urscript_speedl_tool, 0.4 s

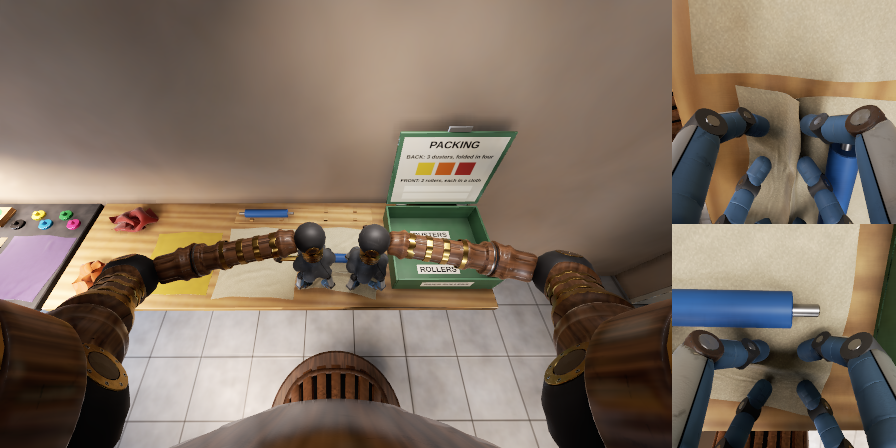R 96 854 351, 0 100 7, 70 5 -71, 50, tips 0 -35 178, 34 0 177, 0 34 177, -33 0 177. L -67 854 356, 0 100 6, -70 -4 71, 52, tips 0 37 178, 35 0 178, 0 -35 178, -35 0 178. Base. Head 0 56. Camera 873, 0 83 56, 100 0 0

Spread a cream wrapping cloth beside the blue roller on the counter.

speedl(in_tool([-0.004, 0.005, 0.001, -0.02, -0.02, 0.00]), a=5) # right
rq_move(198) # right
set_thumb([0.000, 0.009, -0.005]) # right
set_index([-0.014, 0.000, -0.008]) # right
set_middle([0.000, -0.011, -0.005]) # right
set_ring([0.016, 0.000, -0.008]) # right
speedl(in_tool([0.004, -0.005, 0.000, 0.00, 0.00, 0.00]), a=5) # left
rq_move(196) # left
set_thumb([0.000, -0.008, 0.004]) # left
set_index([-0.007, 0.000, 0.004]) # left
set_middle([0.000, 0.009, 0.004]) # left
set_ring([0.009, 0.000, 0.004]) # left
set_base([0.000, 0.000, 0.000])
set_head([0.00, 0.00])
